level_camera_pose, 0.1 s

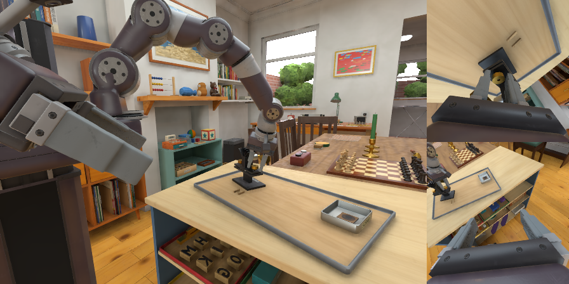R -92 49 221, 73 62 30, 36 3 -93, 94. L 151 229 729, -16 93 34, -92 -27 29, 34. Base. Camera 326, -1 18 98, 100 3 0
R477512305573562530536503407094 L538557432484593534408473529034 B500500500

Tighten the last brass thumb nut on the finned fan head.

R477512305573561530536503407094 L538557432485593534402488487034
